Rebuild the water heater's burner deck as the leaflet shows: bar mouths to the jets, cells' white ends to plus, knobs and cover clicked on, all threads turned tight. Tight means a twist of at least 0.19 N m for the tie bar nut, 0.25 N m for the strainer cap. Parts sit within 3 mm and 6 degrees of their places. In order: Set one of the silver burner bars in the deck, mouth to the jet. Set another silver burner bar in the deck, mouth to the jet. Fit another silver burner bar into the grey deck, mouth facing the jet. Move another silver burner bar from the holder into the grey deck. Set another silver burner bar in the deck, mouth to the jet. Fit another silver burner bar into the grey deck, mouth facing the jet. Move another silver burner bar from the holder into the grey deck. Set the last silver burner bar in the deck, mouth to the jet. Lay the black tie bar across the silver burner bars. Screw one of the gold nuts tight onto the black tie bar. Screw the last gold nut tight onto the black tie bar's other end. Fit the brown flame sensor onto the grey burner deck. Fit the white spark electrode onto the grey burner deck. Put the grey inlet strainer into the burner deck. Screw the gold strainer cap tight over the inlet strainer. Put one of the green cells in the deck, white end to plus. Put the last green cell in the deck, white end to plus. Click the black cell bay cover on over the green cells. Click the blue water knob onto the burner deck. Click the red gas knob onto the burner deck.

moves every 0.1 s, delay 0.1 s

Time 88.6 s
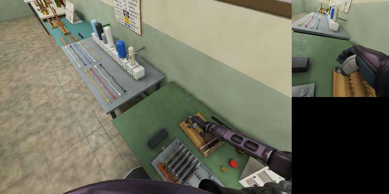C554 R570669322458590512497486599016t513526604i519554605m506554605r491534555l482532550e605592244

R554500504509518493500
R554503491507506484500
R550507479502493476500
R540510469497481471500e502497479
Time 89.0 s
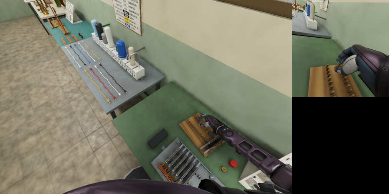C554 R591669323472592528512474596016t513526604i519554605m506554605r491534555l482532550e603596233

R530510466493474471500e507488487
R521509466491473474500
R517507469491474478500
R512506474491478483500
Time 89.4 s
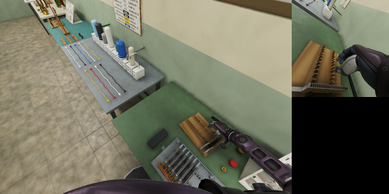C554 R603673310500599516473485595016t513526604i519554605m506554605r491534555l482532550e606591230

R509505479493483487500
R506504487495489491500
R502505492497494495500
hold
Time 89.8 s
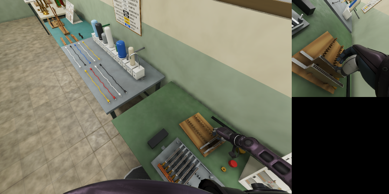C554 R607675302514599509453499588016t513526604i519554605m506554605r491534555l482532550e607589229

R499501499499499499500
hold
hold
hold
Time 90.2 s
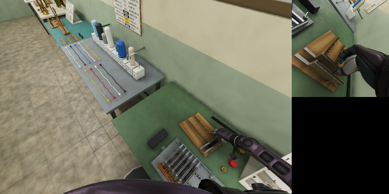C554 R608676302515599508451500587016t513526604i519554605m506554605r491534555l482532550e607589229

R499503501
R499506502
R498510502501500500500
R499511502
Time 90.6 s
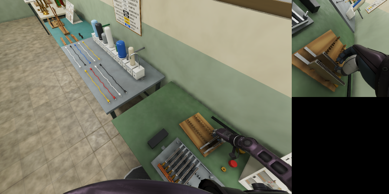C554 R608678302515599508451500587016t513526604i519554605m506554605r491534555l482532550e606592230

R499510501
R499507501500500499500
hold
hold
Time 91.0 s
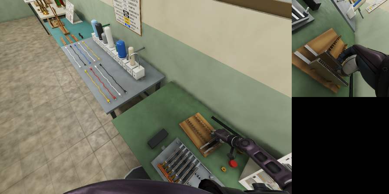C554 R608681302515598509451500587016t513526604i519554605m506554605r491534555l482532550e604595230

hold
Rt500503501i498498500m499497500
Rt501509498i499495499m499495498
Rt501510498m499495498
Rt502512496i500495498m499495497
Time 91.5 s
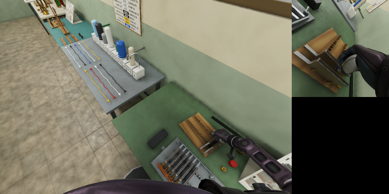C554 R608681302515598509451500587007t513531603i518550604m505550604r491534555l482532550e604595230

Rt502512495i500495498m499495497
hold
R498499500i499495498
Rt501511496
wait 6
R498492501
R498483501
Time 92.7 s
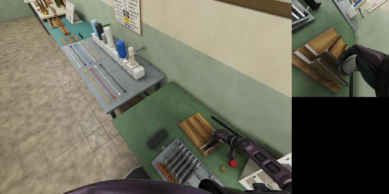C554 R608681302515598509451500587005t513532603i518549604m503550603r491534555l482532550e604594230

R499469501
R498458499e523456500
R491455497499498502500e522451501
R481459493497495504500e518452505
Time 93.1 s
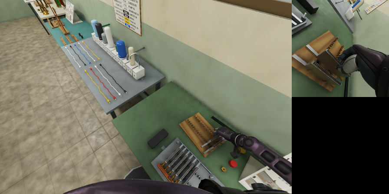C554 R608669302516598509451500587005t513533603i518550604m503549603r491534555l482532550e612579230

R467468490494488504500e511464504
R455476488493481503500
R446484491496472498500
R443489495500465494500
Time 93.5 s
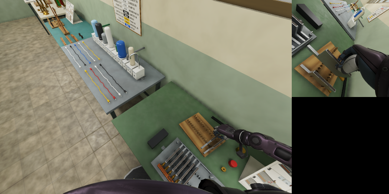C554 R595658298511599504436503577005t513533603i518550604m503549603r491534555l482532550e615569232

R439495497502460493500
R436499495502459494500
R434501489502458495500
R436501483501458496500
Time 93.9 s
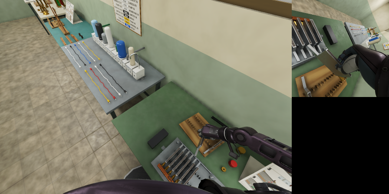C554 R572656297515598513407509536005t513533603i518550604m503549603r491534555l482532550e612579234

R439502476500457497500
R445502471499457497500
R453502467499458498500
R460502465498458498500
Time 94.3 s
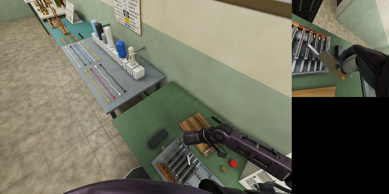C554 R550657288510597521403514481005t513533603i518550604m503549603r491534555l482532550e607590238

R470503464498457498500
R477503463498457498500
R487504465499458498500e494506515
R493504466498458499500e498498521
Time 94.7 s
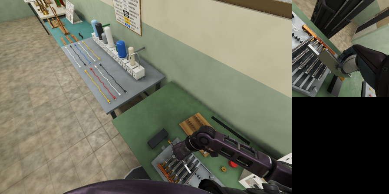C554 R539658274500597522429516432005t514533603i518550604m503549603r491534555l482532550e603595243

R500504469498459499500e500492525
R504504472497461499500e500490526
R509504475497463499500e500489525
R514504478496464499500e500488525
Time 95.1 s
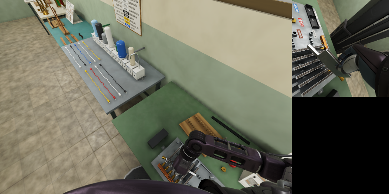C554 R539660262490598518474515405005t514533603i518550604m503549603r491534555l482532550e603592253

R519504480495464500500e500487524
R523503483494463500500e499485525
R529503486493463499500e499483525
R533502489492464499500e498482525
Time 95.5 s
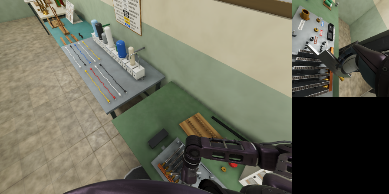C554 R547661255484599506522509403005t514533603i518550604m503549603r491534555l482532550e603587262

R534502492491467498500e498482524
R532502494491470498500e496483524
R525505496493476498500e494489520
R518510497495483499500e492495517
